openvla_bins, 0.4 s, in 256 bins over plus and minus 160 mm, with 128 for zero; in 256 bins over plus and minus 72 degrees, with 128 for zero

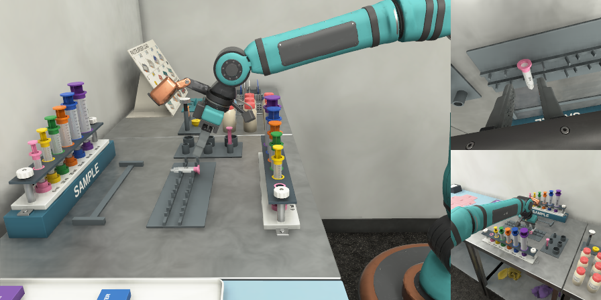R -67 -3 991, -37 86 36, -5 36 -93, 32. Camera 430, -4 -93 -36

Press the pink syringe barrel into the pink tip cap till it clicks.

128 147 133 128 128 128 75
